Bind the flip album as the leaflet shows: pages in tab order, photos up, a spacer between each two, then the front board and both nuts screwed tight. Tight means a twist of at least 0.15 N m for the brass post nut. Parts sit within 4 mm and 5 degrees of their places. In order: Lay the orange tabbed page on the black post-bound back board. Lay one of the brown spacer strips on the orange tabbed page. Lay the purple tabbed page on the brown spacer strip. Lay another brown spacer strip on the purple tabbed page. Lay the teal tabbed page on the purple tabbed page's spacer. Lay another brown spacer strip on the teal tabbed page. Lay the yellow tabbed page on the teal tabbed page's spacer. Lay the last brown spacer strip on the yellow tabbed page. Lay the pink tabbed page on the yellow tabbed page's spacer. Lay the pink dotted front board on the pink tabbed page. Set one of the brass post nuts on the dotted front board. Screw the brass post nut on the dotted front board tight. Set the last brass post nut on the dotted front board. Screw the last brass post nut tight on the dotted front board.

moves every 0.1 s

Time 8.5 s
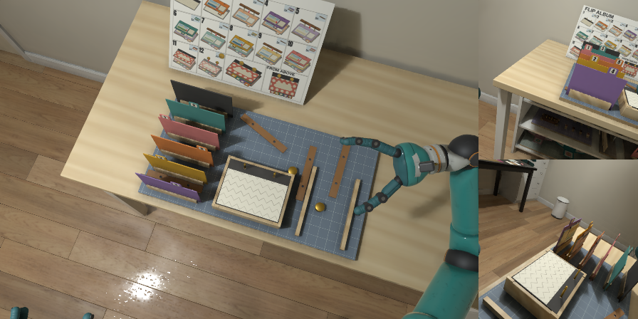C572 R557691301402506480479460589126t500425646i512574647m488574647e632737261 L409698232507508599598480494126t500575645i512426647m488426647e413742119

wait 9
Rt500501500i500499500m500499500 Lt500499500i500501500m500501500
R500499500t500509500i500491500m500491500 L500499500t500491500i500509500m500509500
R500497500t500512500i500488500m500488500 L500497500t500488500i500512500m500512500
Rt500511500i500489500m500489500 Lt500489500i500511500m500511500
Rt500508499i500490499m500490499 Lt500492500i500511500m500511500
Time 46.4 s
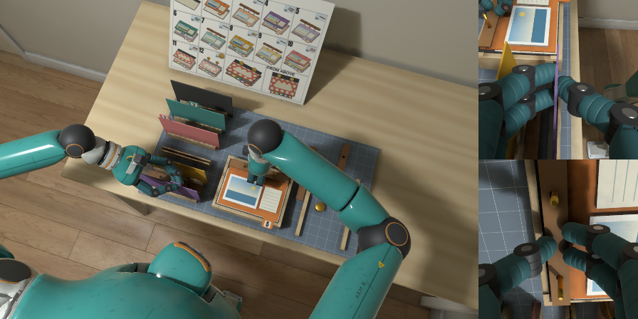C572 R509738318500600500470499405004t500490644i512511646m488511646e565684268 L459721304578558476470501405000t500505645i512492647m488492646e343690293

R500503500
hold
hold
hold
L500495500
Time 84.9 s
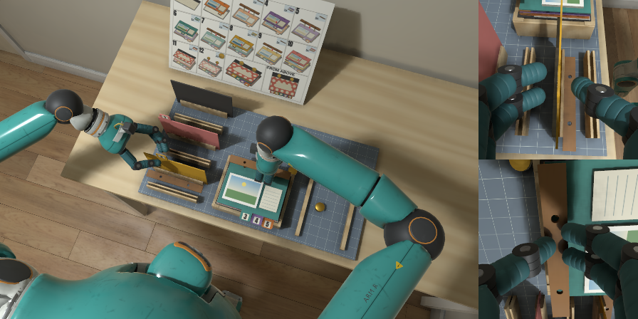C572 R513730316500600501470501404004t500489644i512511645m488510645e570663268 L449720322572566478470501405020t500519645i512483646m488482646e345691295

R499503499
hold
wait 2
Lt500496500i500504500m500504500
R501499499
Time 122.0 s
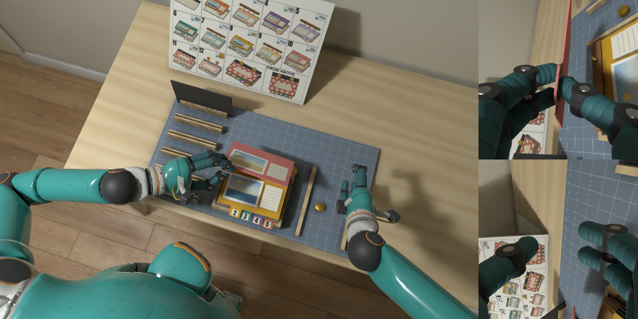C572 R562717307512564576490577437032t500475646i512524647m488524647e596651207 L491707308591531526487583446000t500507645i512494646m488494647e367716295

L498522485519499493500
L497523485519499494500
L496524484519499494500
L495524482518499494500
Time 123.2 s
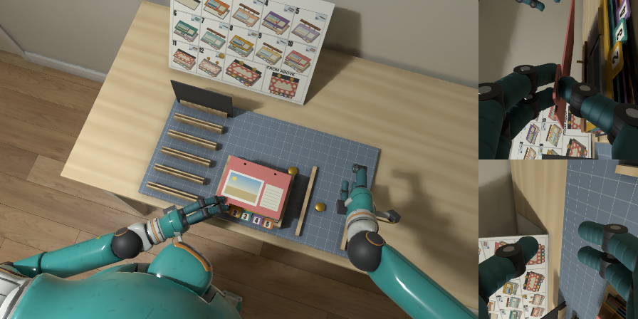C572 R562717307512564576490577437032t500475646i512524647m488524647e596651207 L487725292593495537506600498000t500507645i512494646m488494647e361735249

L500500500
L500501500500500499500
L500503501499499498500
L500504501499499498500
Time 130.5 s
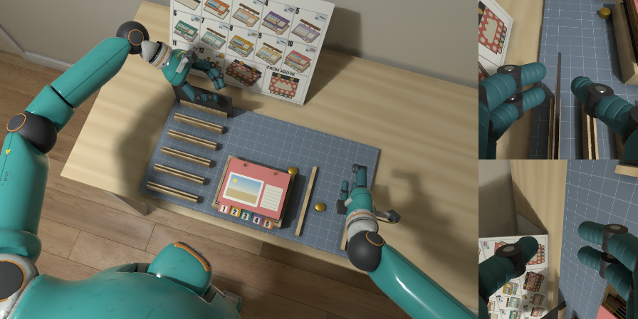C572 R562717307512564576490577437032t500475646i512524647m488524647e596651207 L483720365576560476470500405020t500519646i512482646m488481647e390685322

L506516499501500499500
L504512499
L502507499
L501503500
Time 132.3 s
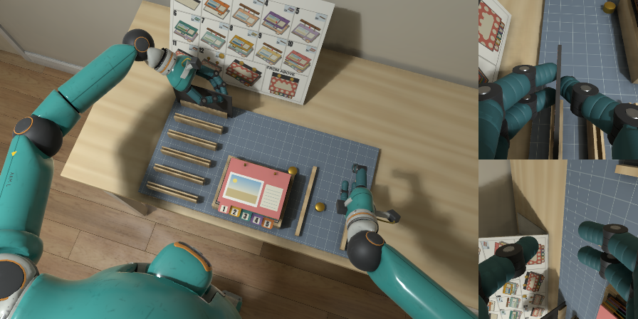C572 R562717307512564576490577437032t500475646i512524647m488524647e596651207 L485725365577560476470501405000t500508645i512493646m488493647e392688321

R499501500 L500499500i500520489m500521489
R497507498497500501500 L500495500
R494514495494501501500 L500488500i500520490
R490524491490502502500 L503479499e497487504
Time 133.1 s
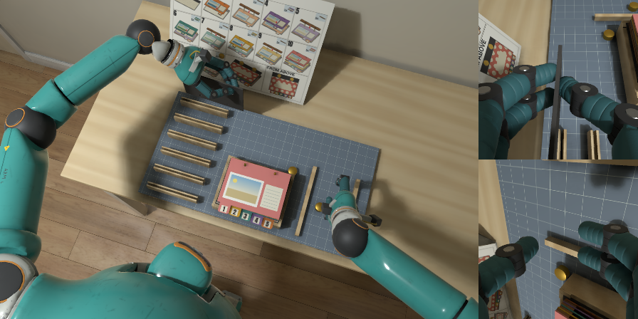C572 R555733301510585552481553418032t500475646i512524647m488524647e596658216 L494709361578560482470510405000t500507645i512493646m488493646e391681323

R496508498482503504500 L535476478511500496500
R497505499482503504500e496496523 L532482471512500496500
R498504500482503505500 L527488465513500496500
R498504500482503505500 L522494458514500496500e490493499
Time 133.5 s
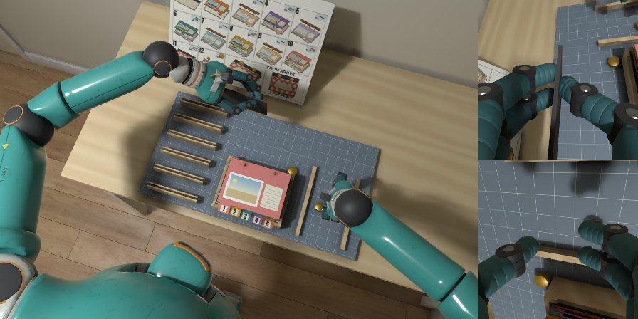C572 R554735301506596528474528408032t500475646i512524647m488524647e594657226 L507702348582557493471529409000t500507645i512493646m488493646e391679323

R498505499482503504500 L519498453514500496500
R497506499484503504500 L517500449514500495500
R496508498486502503500 L516502448513500495500
R495508497490502502500 L516502449513500495500
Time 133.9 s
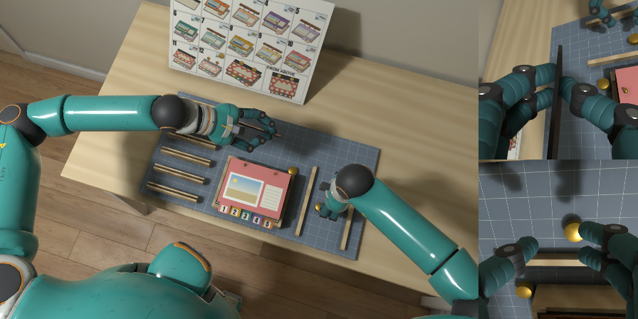C572 R553738299501600505471505405032t500475646i512524647m488524647e592659235 L515702325586552503474549417000t500507644i512493646m488493646e389678323

R494509496493501502500 L515503452514500495500
R494511494496501501500 L511507457515500495500
R494512494 L507509463516499495500
R495509495 L502512470518499494500
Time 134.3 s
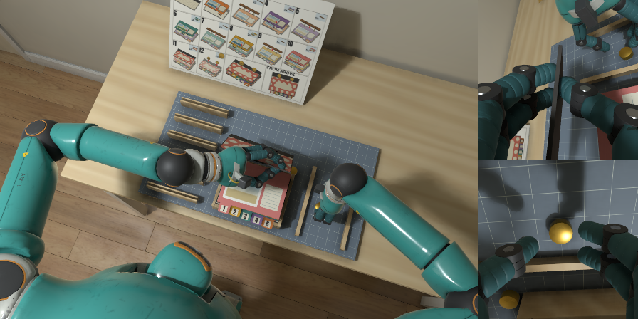C572 R550743297500600500469500405032t500475646i512524647m488524647e591662238 L519705307589543514479568430000t500507644i512493646m488493646e394691320

R496506497 L499515474518500494500
L497518475518500494500
L497518476519499494500
L496519478518499494500
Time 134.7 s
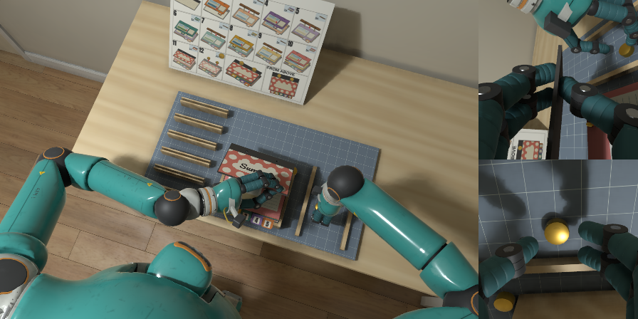C572 R549744296500600500469500405032t500475646i512524647m488524647e591663238 L517712297593528525487586451000t500507644i512493646m488493646e395709311

L496520481518500495500
L496521484517500495500e491530473
L496520486516500495500e491526474
L497515490512500496500e492519479
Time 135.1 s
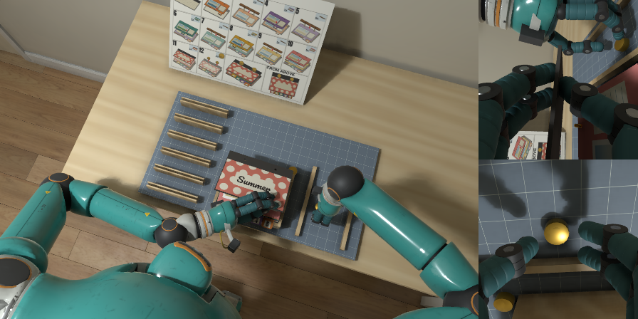C572 R549744296500600500469500405032t500475646i512524647m488524647e591663238 L516720290594515530494596473000t500507644i512493646m488493646e391722299

L498509494508500497500
L499505497504500499500
hold
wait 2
R500501500 L501501500
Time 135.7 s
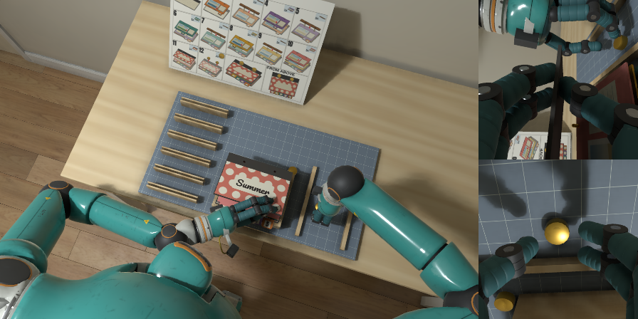C572 R549744296500600500469500405032t500475646i512524647m488524647e591663238 L515722289594511531496597478000t500507644i512493646m488493646e389725295

R500502500 L501503500500500499500
R500504500 L500505501499499498500
R499505501 L500505501499499497500
R499505501 L500505501
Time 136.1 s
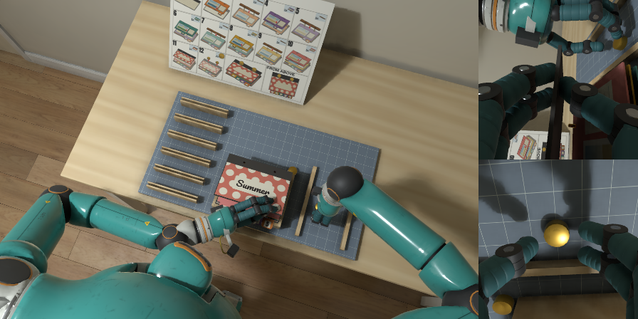C572 R549745296500600500469500405032t500475646i512524647m488524647e591664238 L515723290594509532498597477000t500507644i512493646m488493646e389727292

R500504501 L500505501500500498500
R501504501 L500506501
R500505501 L500505500
R500505500 L500504500
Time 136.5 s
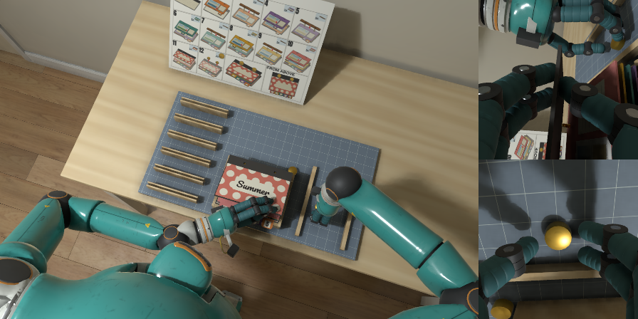C572 R549747297500600500469500405032t500475646i512524647m488524647e590665239 L516725290594508532500597476000t500507644i512493646m488493646e388729290

R500504500 L500505500
R500504500 L500505500
R500505500 L500503500
R500505500
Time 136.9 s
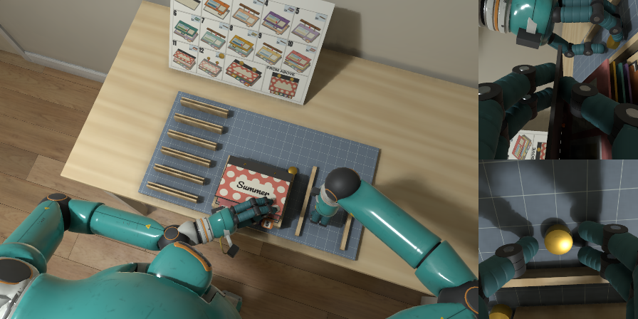C572 R549749297500600500469500405032t500475646i512524647m488524647e590666239 L516727290594508532500597477000t500507644i512493646m488493646e387730288

R500503500
R500503500
hold
R500500500
hold
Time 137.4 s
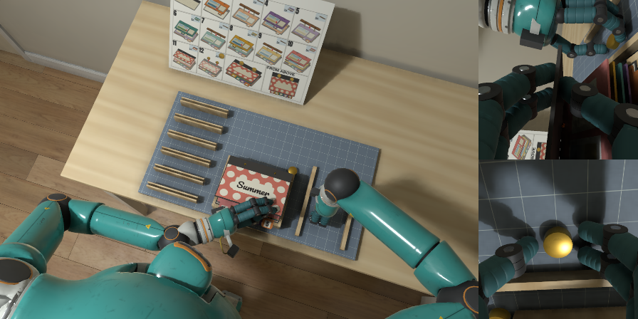C572 R549750297500600500469500405032t500475646i512524647m488524646e590666239 L516727290594508532500597476000t500507644i512493646m488493646e387730288

Lt500477486i500521489
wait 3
Rt500503500i500497500m500498500 Lt500480489i500518491m500518491
Rt500505500i500495500m500495500 Lt500491496i500508497m500508497
Rt500505500 Lt500501500i500499500m500499500
Rt500505500i500495500m500495500 Lt500502500i500498500m500498500
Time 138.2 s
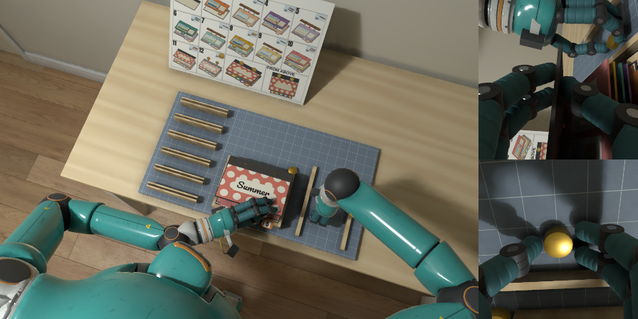C572 R549750297500600500469500405024t500479646i512521647m488520646e590666239 L516727290594508532500597476000t500508645i512492647m488493647e387730288

Rt500505500i500495500m500495500 Lt500502500i500497500m500497500
Rt500505500i500495500 Lt500503500i500496500m500496500
Rt500501500i500494500m500498500 Lt500509500i500492500m500491500
Rt500502499i500498499 Lt500509500
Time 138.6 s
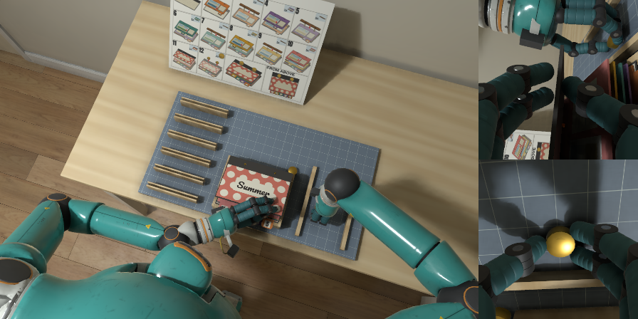C572 R549750297500600500469500405018t500482646i512517647m488517647e590666239 L516727290594508532500597477008t500513645i512487647m488488647e387730288

Rt500506498i500497499m500496499
Rt500510497i500495498m500494498 Lt500504500
Rt500510496i500493497m500493497
Lt500503501
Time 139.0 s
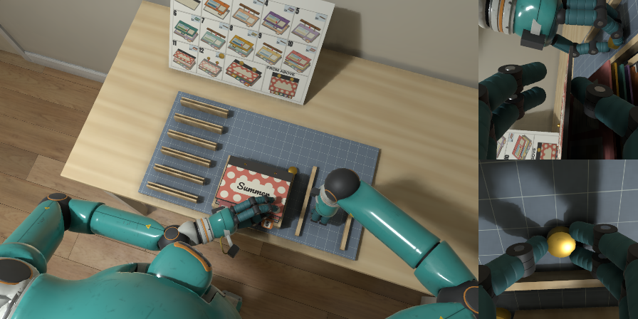C572 R549750297500600500469500405017t500483646i512517647m488517647e590666239 L516727290594508532500597476019t500518645i512482647m488482647e388730289

Rt500509497i500492498m500493498 L499501499t500503501
Rt500509497i500493498 L498502496
L497502493
L497504491
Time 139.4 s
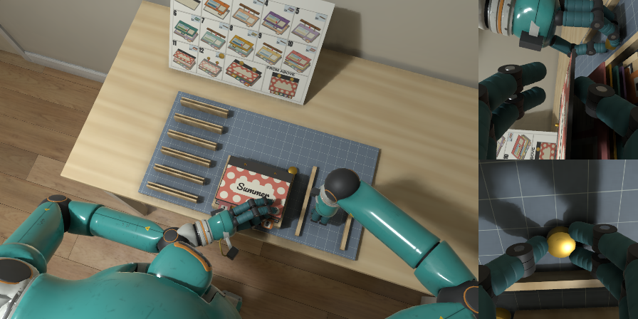C572 R549750297500600500469500405016t500483645i512517647m488516646e590666239 L515727288594508532500597476021t500521646i512482647m488482647e387731287

L498506491
L498507491t500499500
L497507491
L497506490t500499500
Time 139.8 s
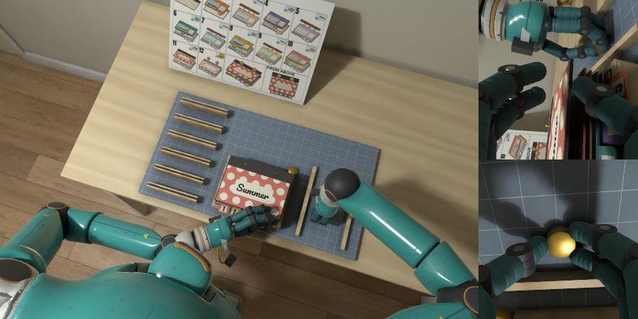C572 R549750297500600500469500405016t500483645i512517647m488516647e590666239 L514730284594508532500597477021t500520646i512482647m488482647e386733283

L497502491
L496497492
L495491494
R499499500 L492483498e498493512
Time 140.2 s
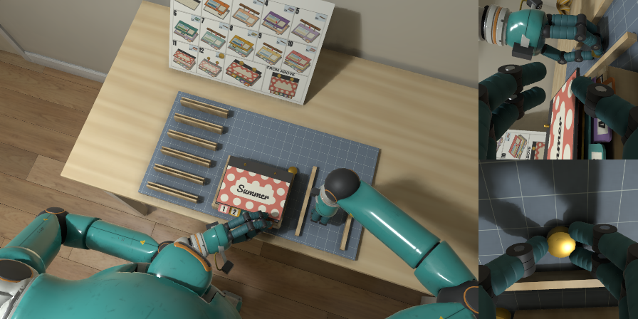C572 R549750297500600500469500405016t500483645i512517647m488516647e590666239 L512730281594507532500597477020t500520646i512482647m488482647e384734281

R499497500 L489476504499499501500e496488519
R500493500 L484477514497497503500e492484521
R499489501 L479481523496495504500e488481521
R496486501500491500500 L474487533495493507500
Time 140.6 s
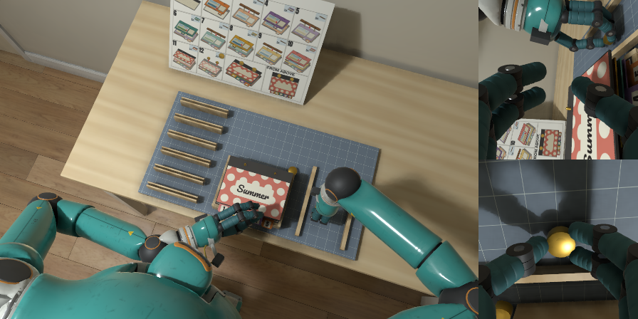C572 R549747297500600501469501405016t500483645i512517647m488516647e590665239 L505720286593512536498596473020t500519646i512482647m488482647e381727290

R493483502499479500500 L471491542493492508500
R492480504499464500500 L469493546492491509500
R490481503499452500500 L467495546491490509500e477464523
R488480504500447500500 L467495544492489509500e477461522
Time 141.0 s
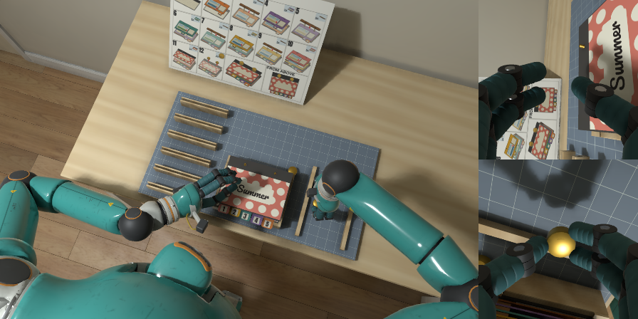C572 R545740298500600500518500402016t500483645i512517647m488516647e590661241 L492718305585529544489592461020t500519646i512482647m488482647e371714300

R487480504499445500500 L467495543492489509500
R485482505499444500500 L466494542492490509500
R483486506499445501500 L466495540491490510500
R482488506500445501500e493494513 L465494538491490510500e480457509
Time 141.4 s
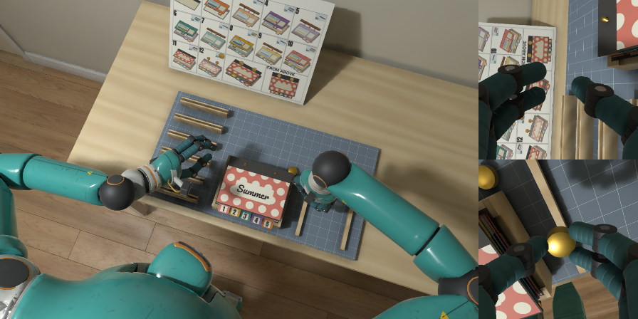C572 R539732300500600499585500447016t500483645i512517647m488516647e588659245 L477716324572546552483584448020t500519646i512482647m488482647e361696306

R481489507500444500500 L465494535492490509500e480458506
R479492507500444500500 L467495530493491508500
R478496507500445500500 L471497525493492508500
R477497508500445500500 L479496518495494506500
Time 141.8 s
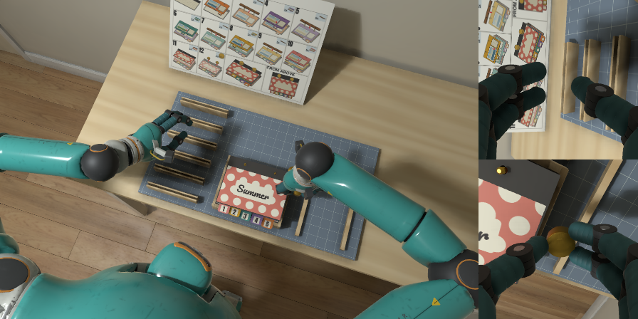C572 R531729303500600500599500516016t500483645i512517647m488516647e584658252 L464715336560559554481576438020t500519646i512482647m488482647e354681307

R476499508500445500500 L487498511497497504500
R476501508500445500500 L493500505
R476501508500444500500e485500519 L498499502500499500500
R478500507500444500500e486498517 L500500500500499500500
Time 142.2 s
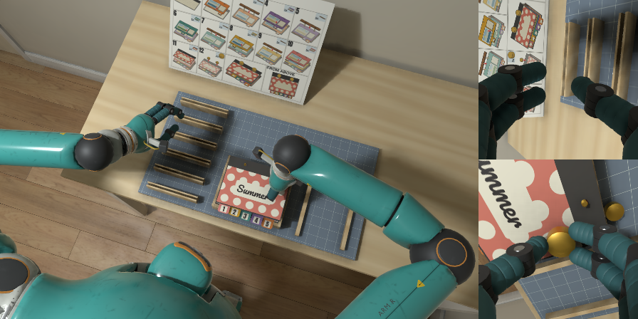C572 R520729306500600500546500589016t500483645i512517647m488516647e578659260 L459714341554564555480573434020t500519646i512482647m488482647e352677307

R481500506500445500500
R485501505500445500500
R488500504500445500500
R491500503500454500500
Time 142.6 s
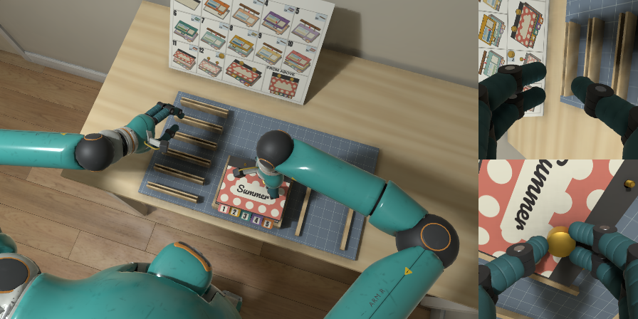C572 R513729309500600500466500594016t500483645i512517647m488516647e573659265 L459714340554564555480573434020t500519646i512482647m488482647e352678307

R493500502500466500500
R497500501500480500500
R499500500
hold
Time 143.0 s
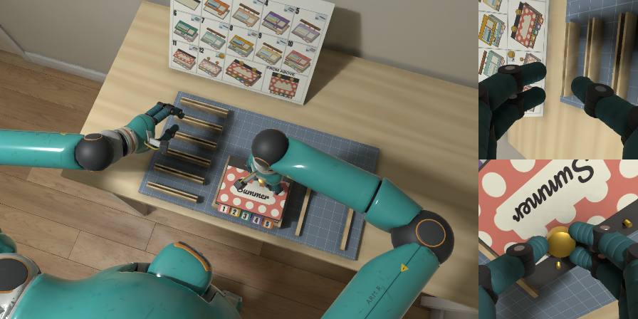C572 R511729309500600500437500577016t500483645i512517647m488516647e572660267 L459714340554564555480573434020t500519646i512482647m488482647e352678307

R500500500500500500500
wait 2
R502500501
R504501502
R508501505
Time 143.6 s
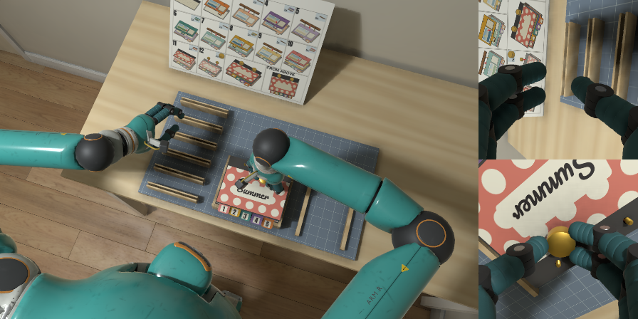C572 R512729310500600500437500577016t500483645i512517647m488516647e572660266 L459714340554564555480573434020t500519646i512482647m488482647e352678307

R512501508
R515501509
R514502509
R510503507
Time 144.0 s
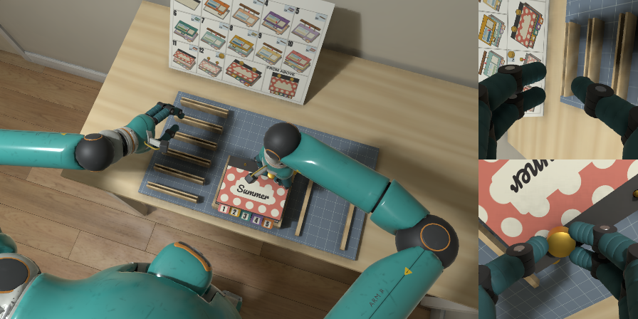C572 R518730313500600500437500578016t500483645i512517647m488516647e574660265 L459714340554564555480573434020t500519646i512482647m488482647e352678307

R506503504
R503504501
R501504500
R500504500m500492497
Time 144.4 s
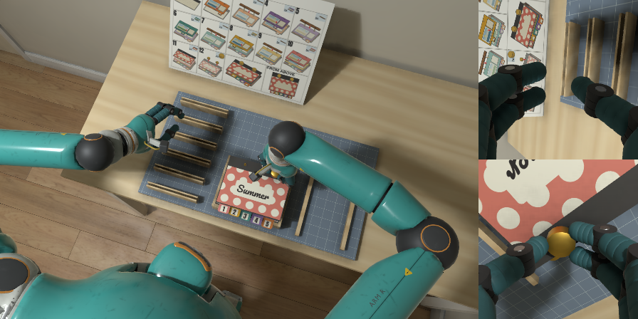C572 R519731314500600500437500578016t500483645i512517647m488516647e574661264 L459714340554564555480573434020t500519646i512482647m488482647e352678307

R500503500
R500502500
hold
hold
R500501500500514500500
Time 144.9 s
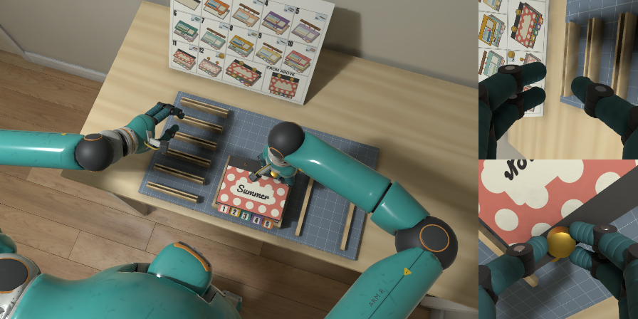C572 R519732314500600500437500578016t500483645i512517647m488516646e574661265 L459714340554564555480573434020t500519646i512482647m488482647e352678307

R500501500500529500500
R500501500500543500500e498499501
R500501501500553500500
R500501501500557500500
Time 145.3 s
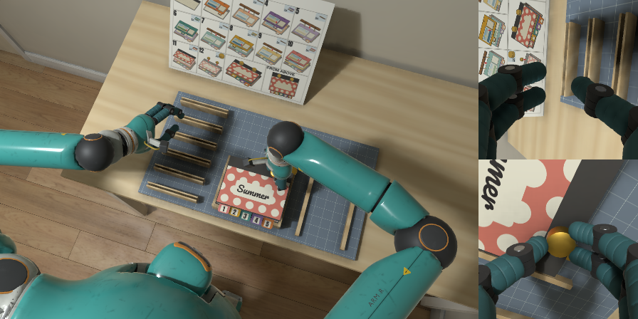C572 R519732314500600500490500600016t500483646i512516647m488516646e574661265 L459714340554564555480573434020t500519646i512482647m488482647e352677307

R500502501500558500500
R500501501501558500500
R500501501501558500500e500499500
R501501501501558500500
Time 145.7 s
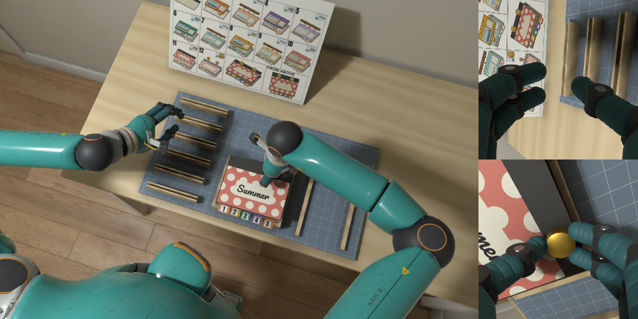C572 R518732315500600500569500572016t500483646i512516647m488516646e573662265 L459714340554564555480573434020t500519646i512482647m488482647e352678307

R501501501500558500500
R501502501500558500500
R501501501500558500500
R502501501501558500500
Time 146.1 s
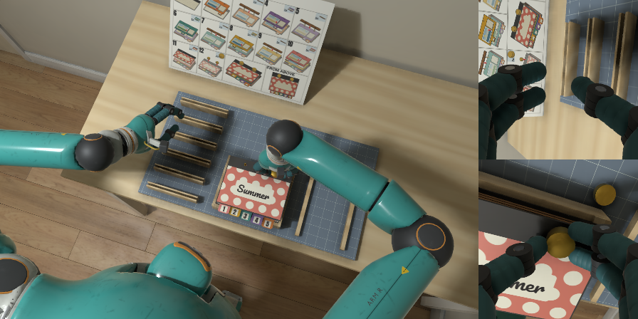C572 R518732315500600500600500495016t500483646i512516647m488516646e573663265 L459714340554564555480573434020t500519646i512482647m488482647e352678307

R502502500501558500500
R502502500500558500500e501499500
R502501500500559500500
R502501500500559500500
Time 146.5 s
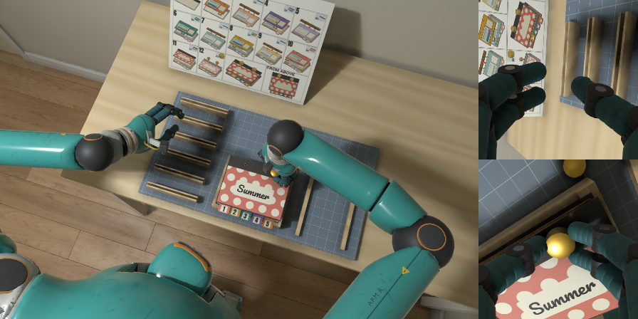C572 R518732315500600500569500428016t500483646i512516646m488516646e574663265 L459714340554564555480573434020t500519646i512482647m488482647e352678307

R502501499500558500500
R502502499500558500500
R502502499500558500500
R502501499500558500500
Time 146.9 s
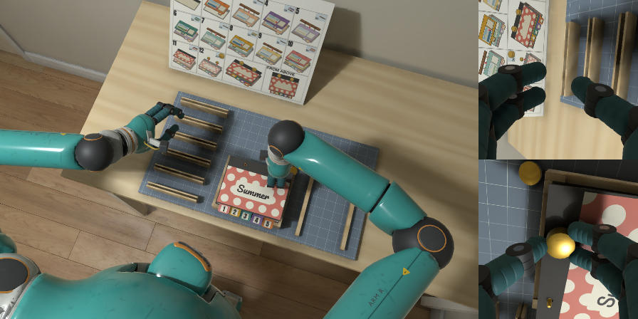C572 R519732315500600501479500402016t500483646i512516646m488516646e574664265 L459714340554564555480573434020t500519646i512482647m488482647e352678307

R502501498500558500500e500499499
R502502498500558500500
R501502498500558500500
R501502498500558500500
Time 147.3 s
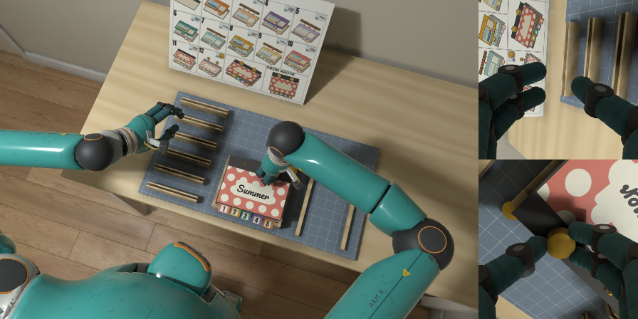C572 R519732315500600501412500452016t500483646i512516646m488516646e574664264 L459714340554564555480573434020t500519646i512482647m488482647e352678307

R501501498500558501500
R500502499500558501500
R500502499500554500500e500500501
R500501499500534500500
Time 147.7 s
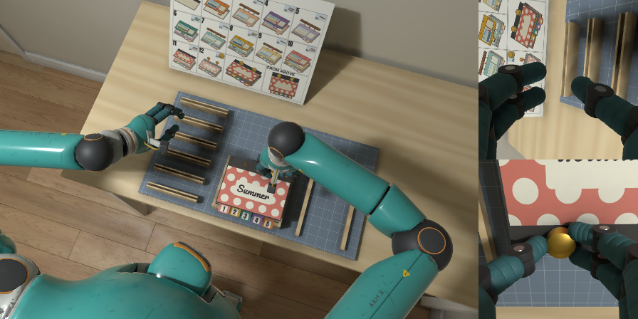C572 R519732315500600501406500533016t500483646i512516646m488516646e574665264 L459714340554564555480573434020t500519646i512482647m488482647e352678307

hold
hold
hold
R500502500499498500500t500507498i500495499m500495499
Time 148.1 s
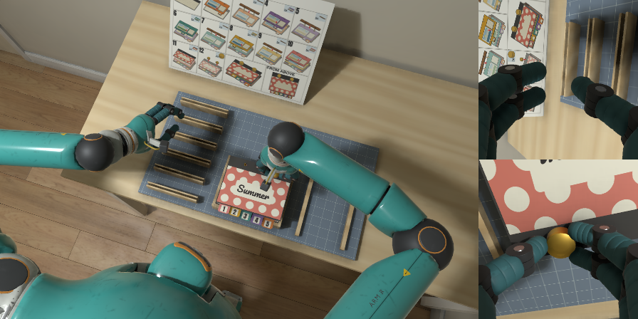C572 R519732315500600501410500543016t500483646i512516647m488516646e574665264 L459714340554564555480573434020t500519646i512482647m488482647e352678307

R501502500499493500500t500502499i500498499m500498499
R501501500500480500500t500499500i500501500m500501500
R500501500500466500500t500498500i500502500m500502500
R500501500500453500500t500497500i500503500m500503500
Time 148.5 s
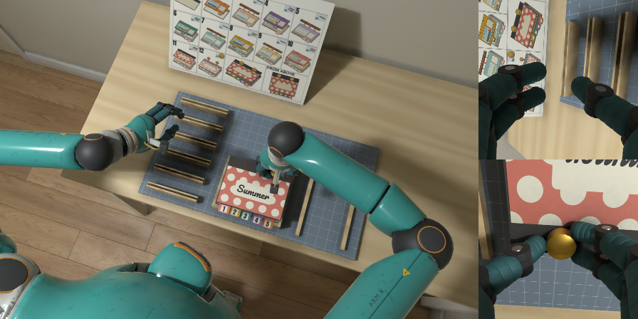C572 R519732315500600500400500508020t500481646i512518647m488518646e574665264 L459714340554564555480573434020t500519646i512482647m488482647e352678307

R500500501500445500500t500496500i500504500m500504500
R500500501500443500500t500492500i500508500m500508500
R500500501499443500500t500494500i500508500m500506500
R500500500499442500500i500505500
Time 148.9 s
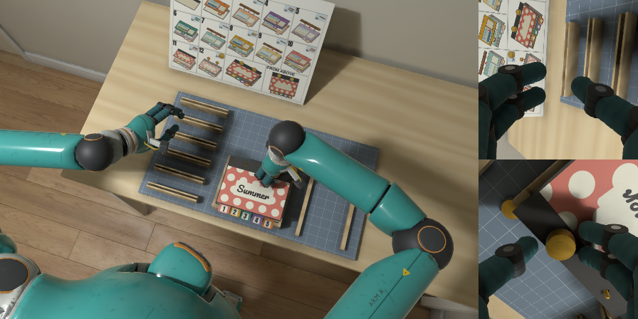C572 R519732315500600500421500439033t500475646i512524647m488524646e574665264 L459714340554564555480573434020t500519646i512482647m488482647e352678307

R499500500500442500500i500501500
R499500500500443500500e499495501
R500500500500443500500
R500500500500442500500
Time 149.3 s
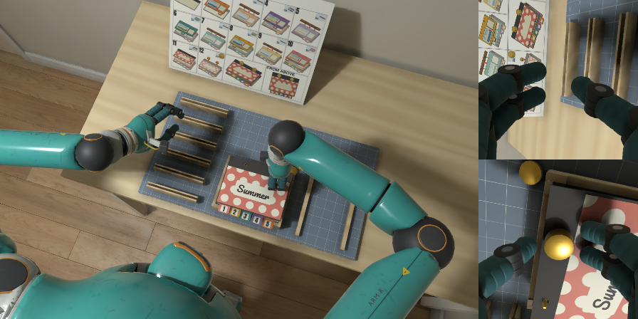C572 R519732315499600500505500400035t500474646i512526647m488526646e574663265 L459714340554564555480573434020t500519646i512482647m488482647e352678307

R499501500500442500500
R499500500500442500500
R500500500500443500500
R500500500500443499500
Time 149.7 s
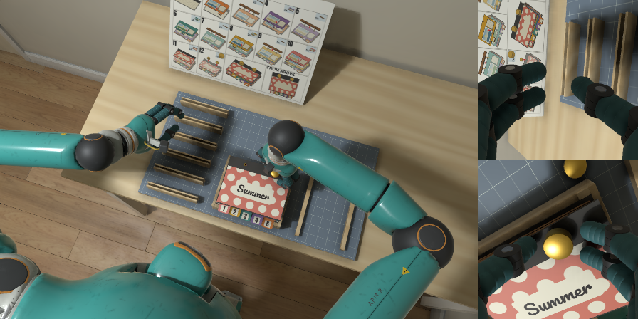C572 R519732315500600500579500439035t500474646i512526647m488526646e574663265 L459714340554564555480573434020t500519646i512482647m488482647e352678307

R500500500500442499500
R499500499500442500500
R500500499499443500500
R500500499499443500500e500496500
